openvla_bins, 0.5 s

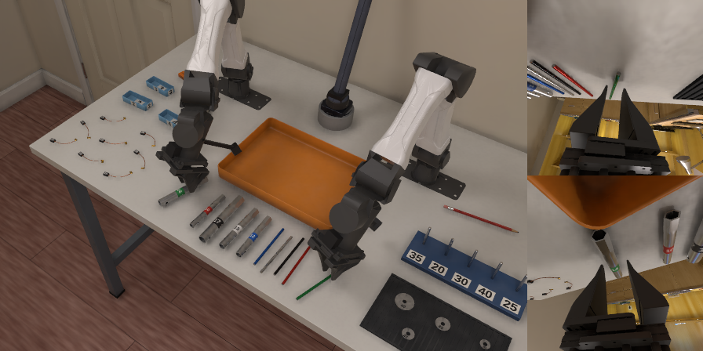R -185 20 1259, -39 82 41, 60 57 -56, 38. L 145 206 1094, -45 80 38, 58 59 -56, 25. Camera 958, 0 -69 -73

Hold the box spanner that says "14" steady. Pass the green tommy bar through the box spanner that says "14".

125 135 138 131 127 128 85 126 133 133 127 128 129 55
